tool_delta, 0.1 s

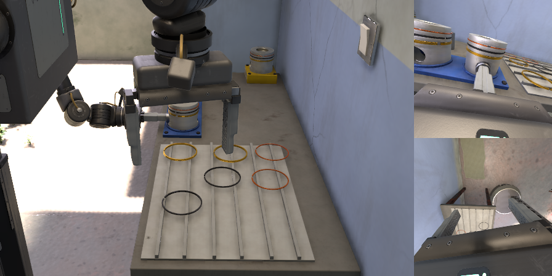R -26 290 511, 0 100 0, -96 0 -27, 110. L -138 666 1380, 100 0 0, 0 0 -100, 0. Base. Camera 700, 1 47 88, 100 -2 0

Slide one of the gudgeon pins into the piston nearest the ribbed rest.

R500500500 L500500513500500500501 B500500501
